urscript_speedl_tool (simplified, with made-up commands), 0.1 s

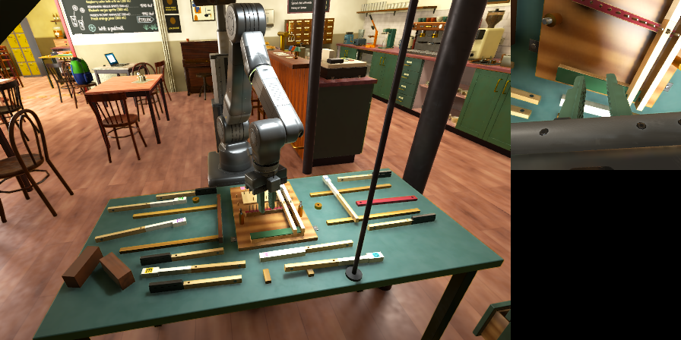R 18 471 624, 0 100 1, 85 -1 53, 24. Base. Camera 1323, -2 49 87, 100 3 0

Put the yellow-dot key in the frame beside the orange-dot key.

speedl(in_tool([-0.002, -0.194, 0.002, 0.04, -0.02, -0.97]), a=5)
rq_move(199)
set_base([0.000, 0.000, 0.00])
